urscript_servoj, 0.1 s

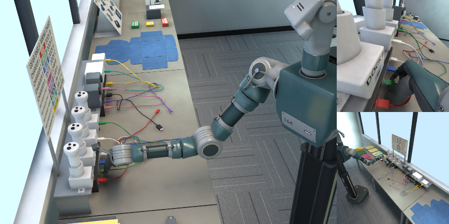R joints 30 16 22 59 -41 -77 115, 544 -557 39, 37 -29 -88, -61 -79 0, 3, tips 13 34 124, 16 59 125, 7 45 63, -10 43 56, -22 42 51. Torso joints 734. Base. Camera 995 637 1168, -45 -69 -57, -82 57 -5
servoj([0.5183, 0.2775, 0.3777, 1.0338, -0.7083, -1.3462, 2.0046])
rq_move(246)
set_thumb([0.013, 0.034, 0.124])
set_index([0.016, 0.059, 0.125])
set_middle([0.007, 0.045, 0.063])
set_ring([-0.010, 0.043, 0.056])
set_little([-0.022, 0.042, 0.051])
set_torso([0.734])
set_base([0.000, 0.000, 0.0000])

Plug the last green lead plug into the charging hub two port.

servoj([0.5304, 0.2810, 0.3728, 1.0131, -0.7129, -1.3349, 2.0144])
rq_move(255)
set_thumb([0.022, 0.059, 0.113])
set_index([0.021, 0.033, 0.113])
set_little([-0.021, 0.042, 0.051])
